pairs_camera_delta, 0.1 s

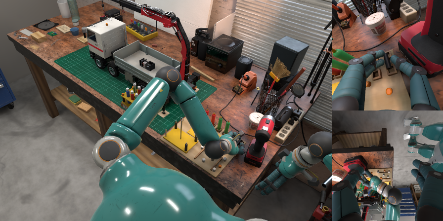R 339 213 860, -25 53 81, -67 51 -54, 110, tips 0 -64 146, 12 63 147, -12 63 147. L 312 135 1139, 59 -2 81, 52 77 -36, 13, tips 0 15 145, 12 -15 147, -12 -15 147. Base. Camera 1735, 0 -73 -69

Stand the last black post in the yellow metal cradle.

R: position x=+0 y=+0 z=+0 grip=+1 thumb thumb_x=+0 thumb_y=+0 thumb_z=+0 index index_x=+0 index_y=+0 index_z=+0 middle middle_x=+0 middle_y=+0 middle_z=+0 | L: position x=+0 y=+0 z=+0 grip=-7 thumb thumb_x=+0 thumb_y=-4 thumb_z=+0 index index_x=+0 index_y=+5 index_z=+0 middle middle_x=+0 middle_y=+4 middle_z=+0 | base forward=+0 left=+0 turn_left=+0.0
